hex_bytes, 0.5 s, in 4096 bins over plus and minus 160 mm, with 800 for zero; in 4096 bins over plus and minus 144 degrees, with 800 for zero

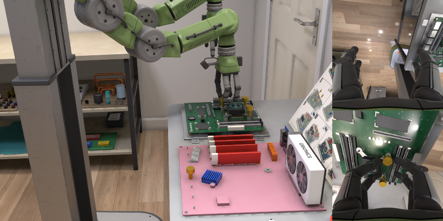R 191 519 1269, 3 100 -3, -22 3 98, 28, tips 18 -22 146, 18 22 147, -18 22 146, -18 -22 147. L 174 420 1534, 0 100 0, 6 0 -100, 126, tips 18 74 147, 18 -74 147, -18 -74 147, -18 74 147. Base. Camera 588, -2 41 91, 100 4 0

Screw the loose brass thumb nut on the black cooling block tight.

8798C27F87F87F0495C80800800800800800800800800800800800800800800800800800800000800800800800800800800800800800800800800800800
